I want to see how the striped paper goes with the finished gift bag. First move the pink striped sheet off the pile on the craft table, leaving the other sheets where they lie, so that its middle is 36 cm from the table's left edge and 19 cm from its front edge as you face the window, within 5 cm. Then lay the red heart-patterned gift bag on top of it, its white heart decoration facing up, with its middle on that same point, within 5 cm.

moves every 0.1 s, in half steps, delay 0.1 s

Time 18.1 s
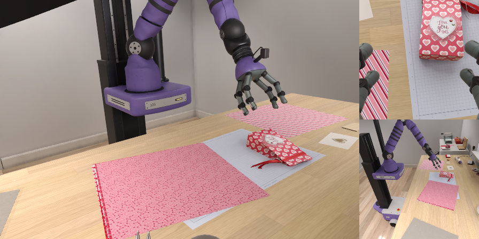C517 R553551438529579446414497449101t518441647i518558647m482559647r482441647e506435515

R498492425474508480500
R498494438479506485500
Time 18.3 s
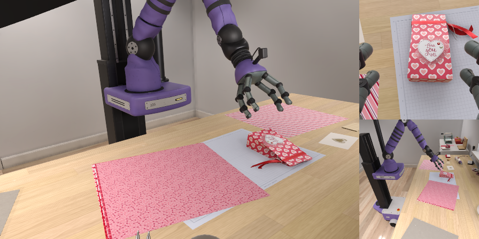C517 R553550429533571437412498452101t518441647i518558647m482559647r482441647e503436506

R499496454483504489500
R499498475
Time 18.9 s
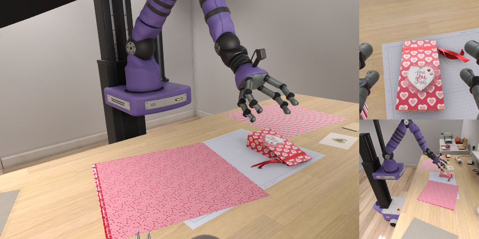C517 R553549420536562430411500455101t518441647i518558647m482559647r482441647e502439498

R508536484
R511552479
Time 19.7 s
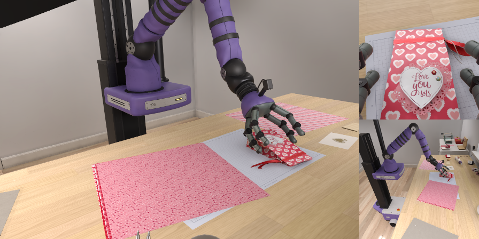C517 R556568414535562429410500456102t518441647i518558647m482559647r482441647e511454487

hold
hold
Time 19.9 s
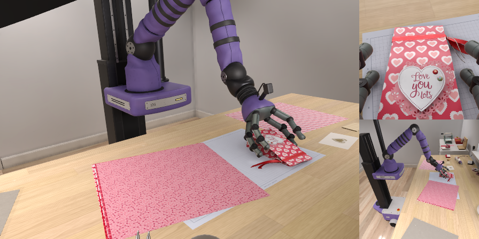C517 R556570414535562429410500455102t518441647i518558647m482559647r482441647e512456485

R500498500
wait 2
Rt500505500i500496500m500496500r500504500
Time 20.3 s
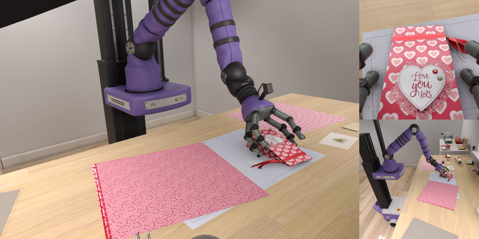C517 R556570414535562429410500455102t518441647i518558647m482559647r482441647e512456485

Rt500511500i500490500m500490500r500510500
Rt500512500i500488500m500488500r500511500
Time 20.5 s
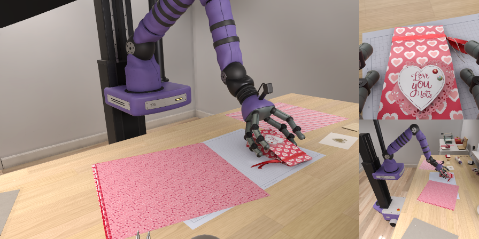C517 R556570414535562429410500455100t518442647i518558647m482558647r482442647e512456485

Ri500488500m500488500r500512500
Rt500504500i500488500m500488500r500512500
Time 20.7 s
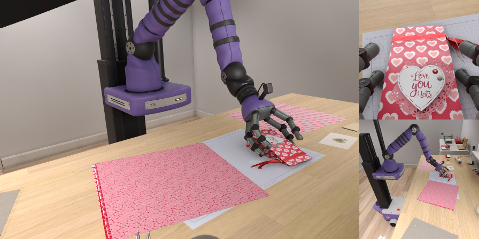C517 R556570414535562429410500455084t518450647i518550647m482551647r482449647e512456485

Rt500503500i500488500m500488500r500512500
Rt500505500i500488500m500488500r500512500
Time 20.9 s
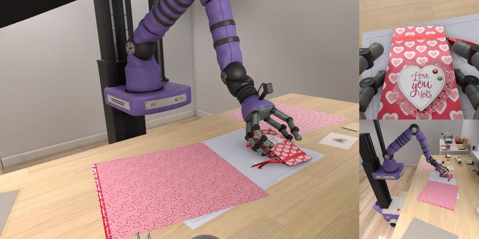C517 R556570414535562429410500455074t518454647i518543647m482544647r482456647e512456485

Rt500507500i500495500m500495500r500506500
Rt500509500i500495500m500495500r500505500
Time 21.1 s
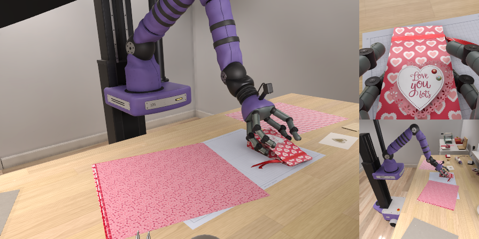C517 R556570414535562429410500455064t518456647i518536647m482537647r482463647e512456485

Rt500511500m500495500r500505500
Rt500502499i500493499m500492499r500508499
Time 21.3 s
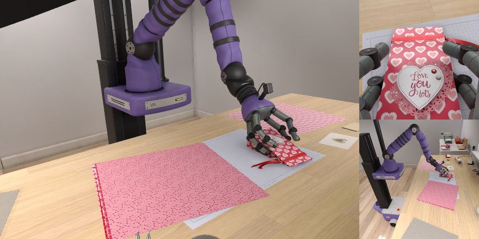C517 R556570414535562429410500455057t518461647i518534647m482536647r482464647e512456485

Rt500501500i500499500m500499500r500501500
Rt500502500i500499500m500498500r500502500
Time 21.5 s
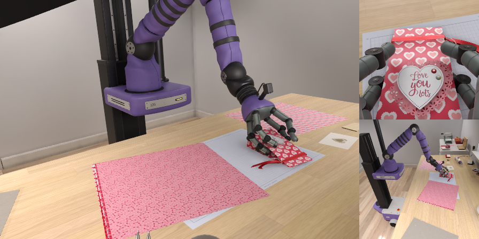C517 R556570414535562429410500455048t518467647i518531647m482534647r482466647e512456485

Rt500507499i500495499m500493499r500507499
Rt500503500i500501500m500496500r500504500
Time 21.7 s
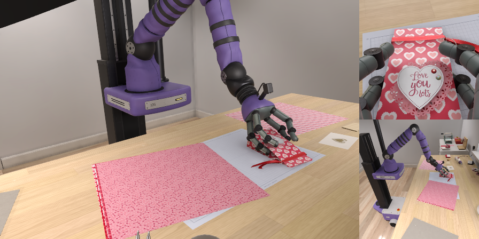C517 R556570414535562429410500455048t518466647i518530647m482534647r482466647e512456485

Rt500503500i500496500m500494499r500506499
R500496500498500499500t500499501i500503501m500497500r500503500
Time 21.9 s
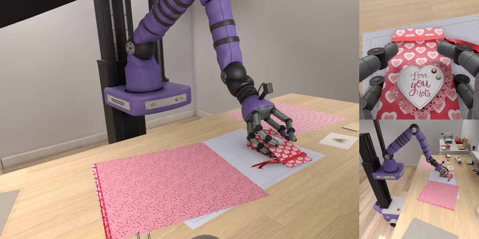C517 R556570414535562429410500455042t518470646i518528646m482533647r482467647e512456485

R499482502493500496500
R498466504488500494500t500499500i500503500m500496499r500504499
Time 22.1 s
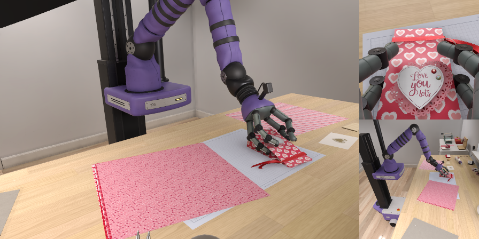C517 R556569414535561429410500455042t518470647i518528647m482533647r482467647e512456485

R498450504482500491500
R498442504479500489500m500495499r500505499
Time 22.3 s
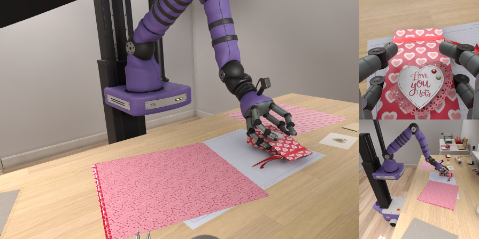C517 R556565414537556426410500455045t518469647i518530647m482532647r482468647e511454486

R497444505480500490500
R498456504484500492500
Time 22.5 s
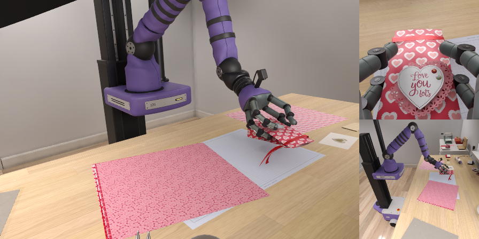C517 R556558415539548421411500455045t518469647i518530647m482532647r482468647e511452488

R499478502491500495500r500505499
Rm500495499
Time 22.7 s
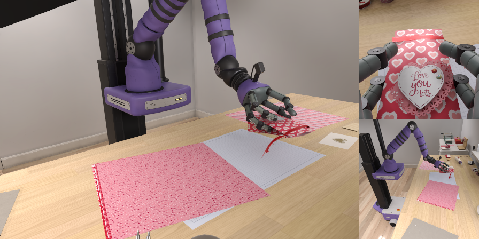C517 R556554415541543419411500455045t518469647i518530647m482532647r482468647e510450490

hold
hold
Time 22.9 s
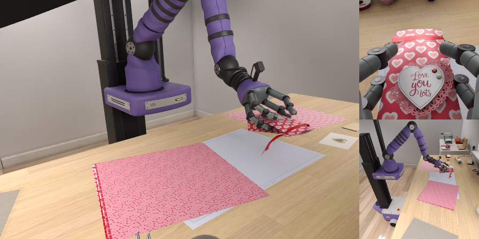C517 R556553415541542419411500455045t518469647i518530647m482531646r482469646e510450490

hold
Rm500495500r500505500
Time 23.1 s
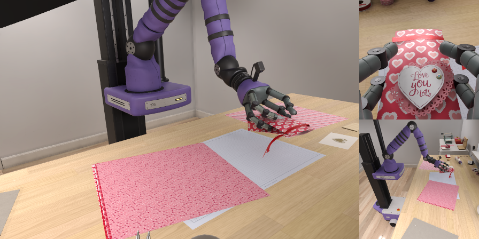C517 R556553415541542419411500455045t518469647i518530647m482531646r482469646e510450490

hold
R502500501
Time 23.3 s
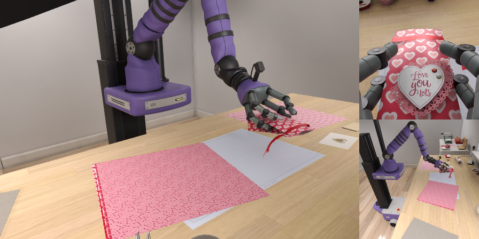C517 R556553415541542419411500455045t518469647i518530647m482531647r482469647e510450490

R507496517
R514490539m500495499r500505499
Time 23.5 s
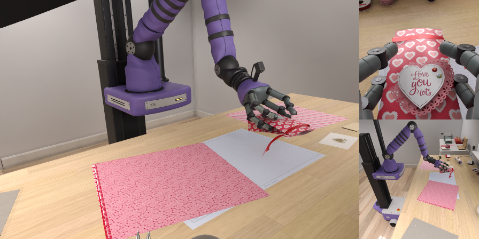C517 R556553415541542419411500455045t518469647i518531647m482531647r482469647e510450490

R522486561500498500500
R528484576
